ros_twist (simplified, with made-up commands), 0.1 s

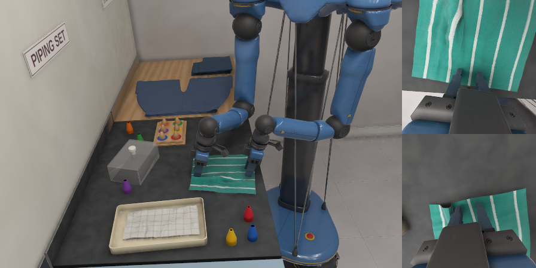R 448 -273 817, 12 -23 -97, -90 -44 0, 34. L 348 -89 817, 11 -24 -96, -90 -43 0, 34. Base. Camera 1372 336 1692, -72 -45 -53, -49 87 -6

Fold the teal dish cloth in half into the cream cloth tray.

right_twist: {linear: {x: 0.001, y: -0.002, z: -0.013}, angular: {x: 0.00, y: 0.00, z: 0.00}}
right_gripper: {position: 0.034}
left_twist: {linear: {x: 0.000, y: -0.003, z: -0.009}, angular: {x: 0.00, y: 0.00, z: 0.00}}
left_gripper: {position: 0.034}
cmd_vel: {linear: {x: 0.000, y: 0.000}, angular: {z: 0.00}}
